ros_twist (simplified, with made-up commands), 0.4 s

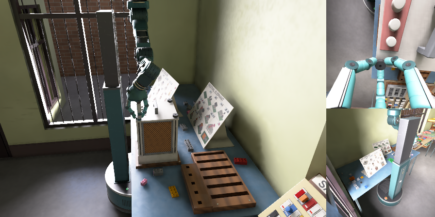R 37 -530 1056, 0 1 -100, 91 -41 0, 22, tips 0 -19 152, 17 10 152, -17 10 151. Base. Camera 28 -1479 1565, 12 89 -44, 99 -14 -1

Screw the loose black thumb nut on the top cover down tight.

twist: {linear: {x: -0.001, y: 0.000, z: 0.000}, angular: {x: -0.01, y: 0.00, z: 0.92}}
gripper: {position: 0.028}
thumb: {thumb_x: 0.000, thumb_y: -0.016, thumb_z: 0.004}
index: {index_x: 0.016, index_y: 0.011, index_z: 0.005}
middle: {middle_x: -0.016, middle_y: 0.008, middle_z: 0.004}
cmd_vel: {linear: {x: 0.000, y: 0.000}, angular: {z: 0.000}}
